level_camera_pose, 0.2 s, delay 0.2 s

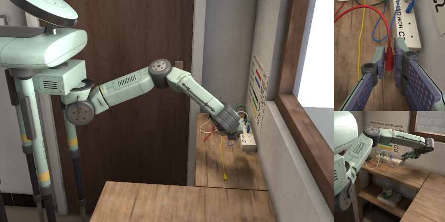R 278 651 1187, 29 63 72, 95 -25 -16, 12. Base. Camera 769, 0 42 91, 100 -1 0
R569663547529563572595475484012 B500500500

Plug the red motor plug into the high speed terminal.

R579662558547542578588473462000
